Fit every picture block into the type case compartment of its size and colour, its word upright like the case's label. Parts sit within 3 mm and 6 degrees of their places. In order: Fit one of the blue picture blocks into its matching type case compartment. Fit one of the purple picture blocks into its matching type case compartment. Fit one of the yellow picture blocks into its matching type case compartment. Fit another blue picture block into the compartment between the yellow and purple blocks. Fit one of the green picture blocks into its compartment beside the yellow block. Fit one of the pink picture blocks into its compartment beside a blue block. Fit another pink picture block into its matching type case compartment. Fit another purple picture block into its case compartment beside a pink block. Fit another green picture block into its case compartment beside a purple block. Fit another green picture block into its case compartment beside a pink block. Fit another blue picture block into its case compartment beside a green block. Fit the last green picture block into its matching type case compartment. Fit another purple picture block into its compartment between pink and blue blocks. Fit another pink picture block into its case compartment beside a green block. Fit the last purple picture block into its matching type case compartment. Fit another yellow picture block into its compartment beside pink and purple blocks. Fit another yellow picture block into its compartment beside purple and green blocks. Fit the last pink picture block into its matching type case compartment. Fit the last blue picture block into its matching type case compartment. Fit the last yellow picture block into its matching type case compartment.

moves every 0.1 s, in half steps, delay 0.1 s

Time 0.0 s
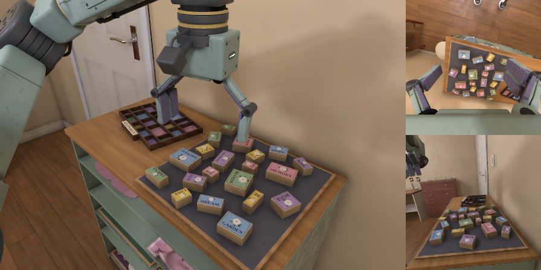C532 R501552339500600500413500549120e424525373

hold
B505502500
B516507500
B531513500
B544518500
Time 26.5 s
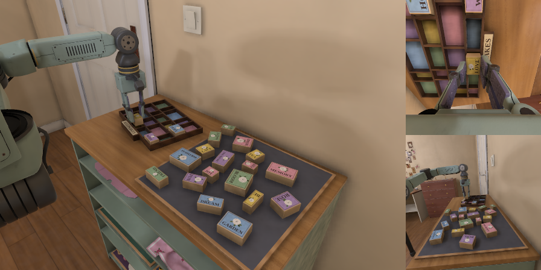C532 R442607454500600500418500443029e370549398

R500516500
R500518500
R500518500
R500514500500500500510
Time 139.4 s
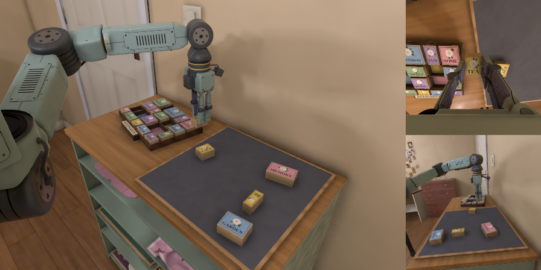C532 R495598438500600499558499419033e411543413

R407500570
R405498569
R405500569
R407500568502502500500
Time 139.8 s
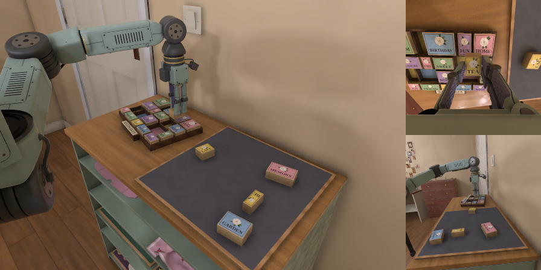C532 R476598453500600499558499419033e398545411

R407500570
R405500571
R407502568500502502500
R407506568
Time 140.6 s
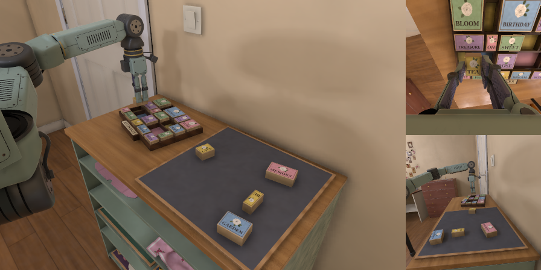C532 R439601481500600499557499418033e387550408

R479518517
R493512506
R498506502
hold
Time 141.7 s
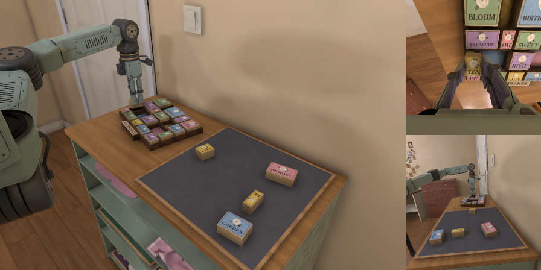C532 R435605484500600500557500418033e386553409

R500520500
R500518500
R500518500
R500516500
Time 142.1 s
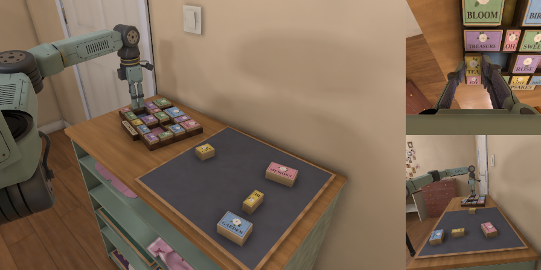C532 R435609484500600500556500417033e385555409

R500514500500500500510
R500508500500500500508
hold
hold
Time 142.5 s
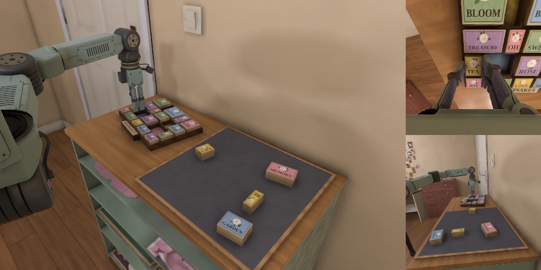C532 R435612484500600500556500417033e385556409

hold
hold
R500496500
R500482500
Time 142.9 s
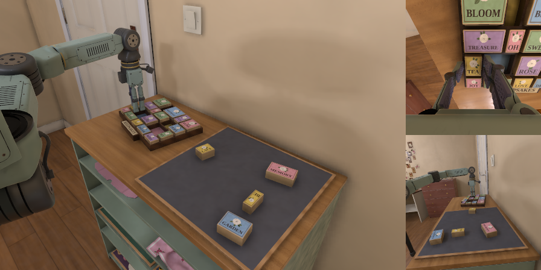C532 R435612484500600500556500417041e385556409

R502466500500500500508
R507456494
R515458484
R531466466
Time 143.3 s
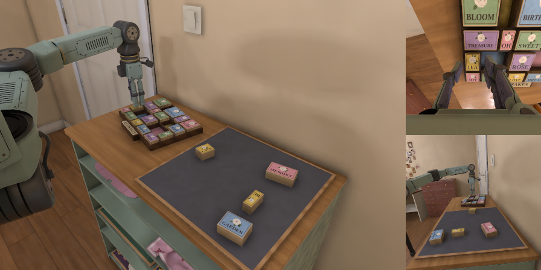C532 R436605483500600500556500417049e386553409

R548474448
R563486432
R570496427
R575500424
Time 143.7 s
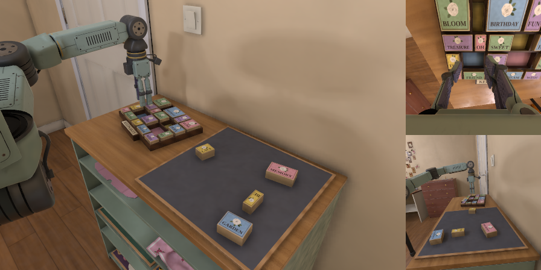C532 R446600472500600500556500417049e384549407

R576500421
R576500421
R574500422
R574498422
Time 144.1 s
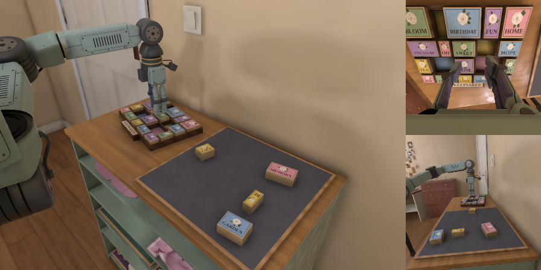C532 R462600456500600501556501417049e386547406

R574498422
R575500424
R576500421e538496514
R573500424
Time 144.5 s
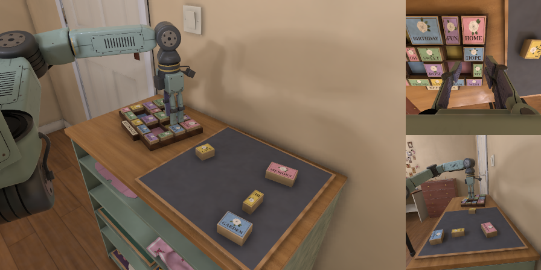C532 R477600439500600500556501417049e391544408

R573502422
R573506424500502500500
R571510426
R563516434
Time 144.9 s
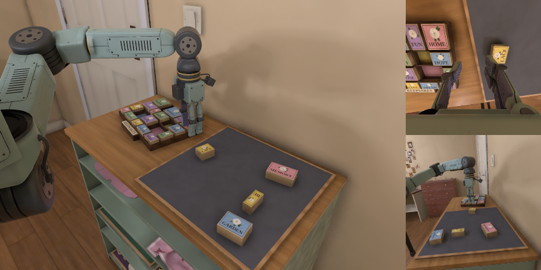C532 R492601423499600501556501417049e401542411

R551518445
R533518464
R518514481
R506510492
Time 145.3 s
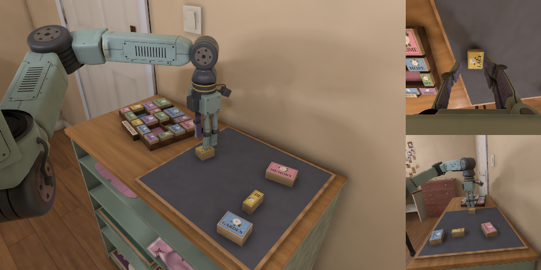C532 R501604413499600501556501417049e411542412

R502506500
R500504500
hold
R500500500
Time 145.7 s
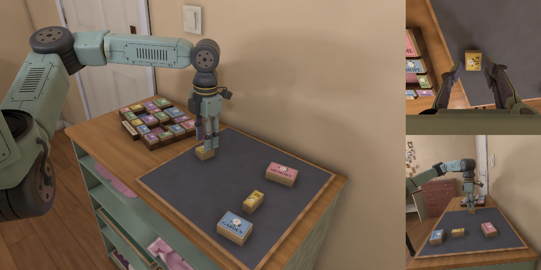C532 R502606413500600500555500417049e412542413

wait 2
R500512500
R500522500
R500526500
R500520500
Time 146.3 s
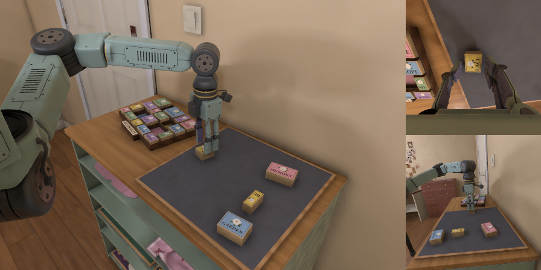C532 R502608413500600500555500417049e412543413

R500512500
R500506500500500498478
hold
hold
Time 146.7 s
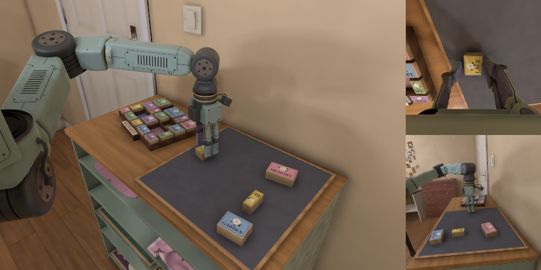C532 R502611413500600500555500417048e412545414

hold
hold
hold
R500498500
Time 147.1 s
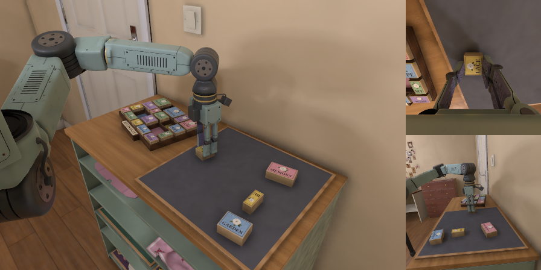C532 R502611413500600500555500417037e411545414

R500482500
R500462502500502500500
R495450507500512500500
R487450515500524502500
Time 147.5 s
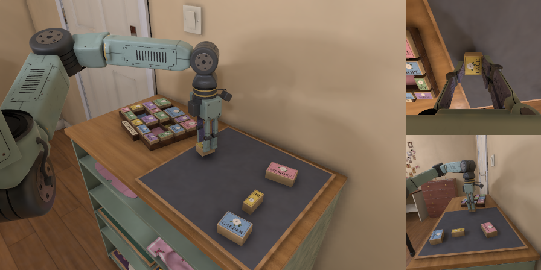C532 R502606413501600500554500416037e411543413

R471456535500546502500
R455468555500566500500
R443484572498576500500
R437494582500580500500
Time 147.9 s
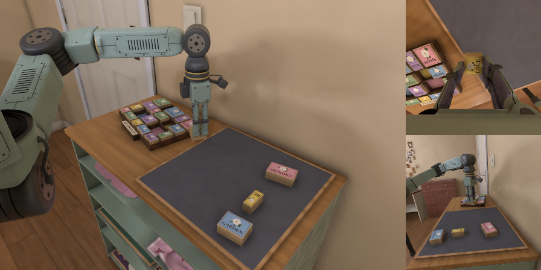C532 R495598421501600500521500402037e406543412

R435500584500580502500
R435502583502580502500
R435506583502580500500
R436512580500580500500
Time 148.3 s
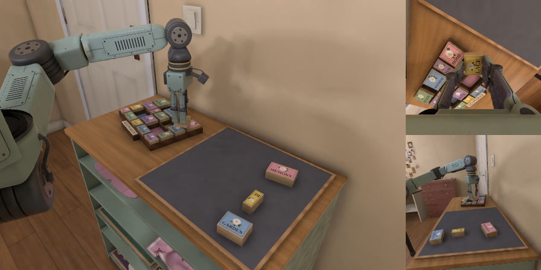C532 R482598439500600500464500407037e398550412

R446518570500576500500
R454522560502570502500
R470520540502552502500
R486516520502530502500
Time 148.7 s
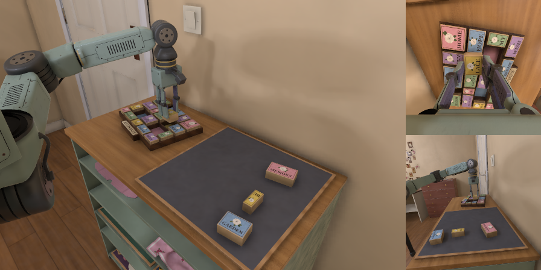C532 R471601453500600499423500436037e392556412

R495512507
R498508500500504500500
hold
hold
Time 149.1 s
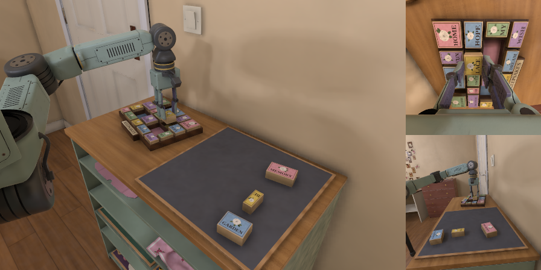C532 R470603454500600500417500443037e391558412

R500500500
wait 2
R500510500
R500520500
R500524500
R500518500
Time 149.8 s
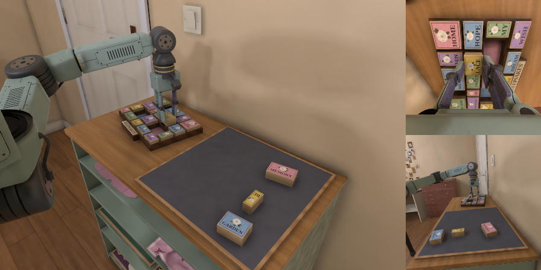C532 R470606454500600500418500443037e391559412

R500514500
R500512500
R500510500
R500506500500500500510
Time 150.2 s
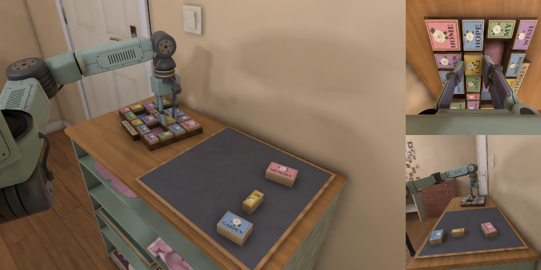C532 R470609454500600500418500443037e391560412

R500502500500500500508
hold
hold
R500496500
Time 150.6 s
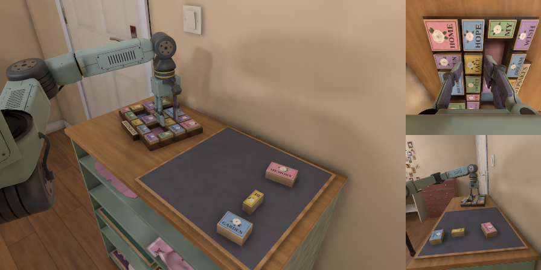C532 R470610454500600500418500443045e391561412

R500482500
R502466500500500500512
R507458494500498500500
R517458486500496500500
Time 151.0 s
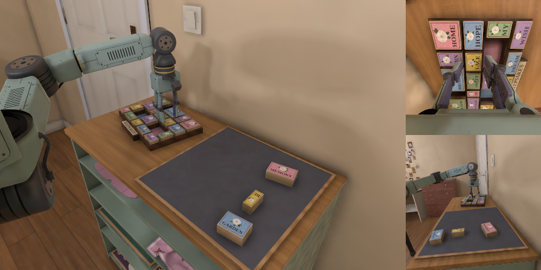C532 R470605454500600500418500443048e391559412

R540464468500494500500
R563474451500490500500
R580488437500488500500
R589498431500488500500
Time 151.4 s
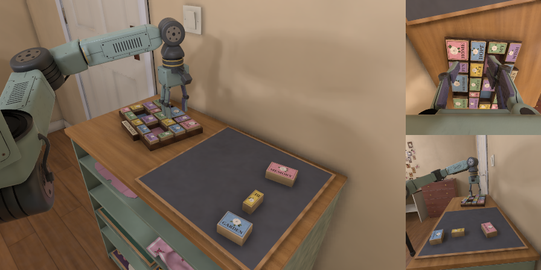C532 R479598446500600500421500439057e396554413

R594502427500488500500
R594504427500488500500
R592504428500488498500
R594504425500486498500
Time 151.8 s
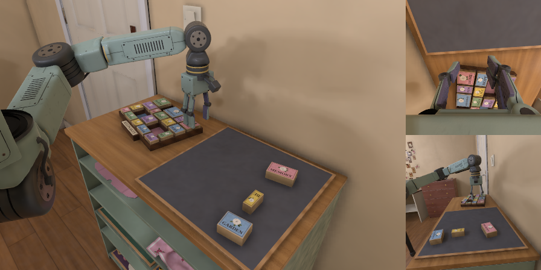C532 R499599431499600500427500432057e409552415

R592502428500486500500
R594502425500488500500
R590504428500488498500
R592504428500488498500
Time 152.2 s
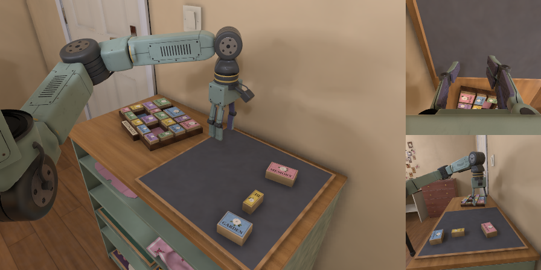C532 R518599416499600500434500425057e426550416

R594502427500488498500
R594504427500488500500
R592508428500488500500
R589512431500488498500
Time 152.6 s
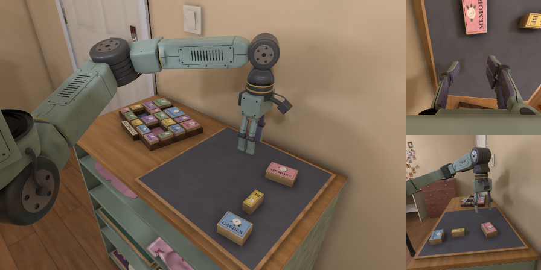C532 R537600401499600500441500420057e446549412

R577516440500488498500
R561518451500490498500
R541518466500492498500
R525514482
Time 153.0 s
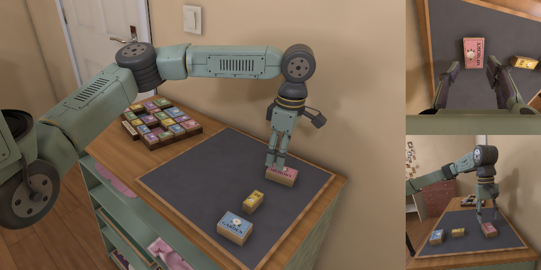C532 R553604388499600500448499415057e464550405

R509510494
R502506500
hold
hold
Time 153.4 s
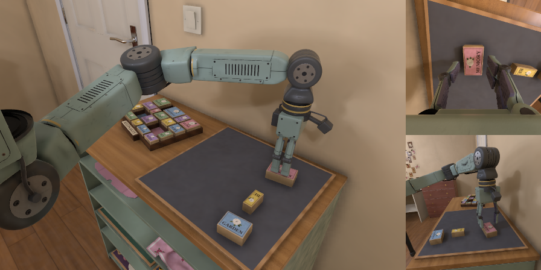C532 R554605387500600500448500415057e465551405

hold
R500512500
R500524500
R500526500
R500518500
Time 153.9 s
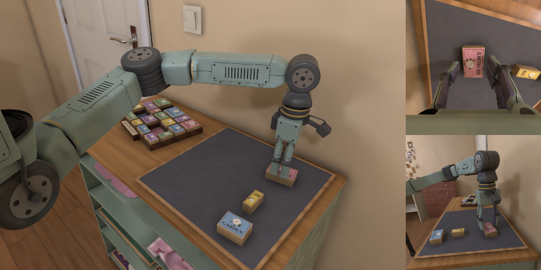C532 R554609387500600500448500415057e465552405

R500512500
R500508500
hold
hold
